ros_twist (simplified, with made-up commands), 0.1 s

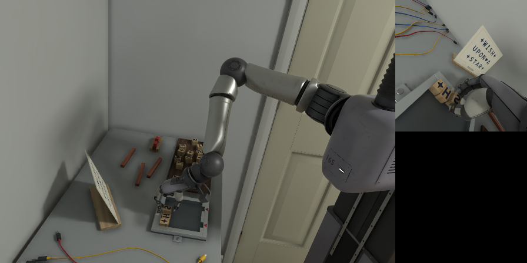R 489 -181 838, 5 -2 -100, 93 -36 5, 20, tips 14 22 104, 20 55 105, 6 56 105, -8 36 47. Base. Camera 681 500 1495, -30 -82 -48, -95 27 14

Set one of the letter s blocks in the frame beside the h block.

twist: {linear: {x: -0.001, y: 0.013, z: -0.023}, angular: {x: 0.00, y: 0.00, z: 0.00}}
gripper: {position: 0.006}
thumb: {thumb_x: 0.000, thumb_y: 0.000, thumb_z: 0.000}
index: {index_x: 0.000, index_y: 0.000, index_z: 0.000}
middle: {middle_x: 0.000, middle_y: 0.000, middle_z: 0.000}
ring: {ring_x: 0.000, ring_y: 0.000, ring_z: 0.000}
cmd_vel: {linear: {x: 0.000, y: 0.000}, angular: {z: 0.00}}
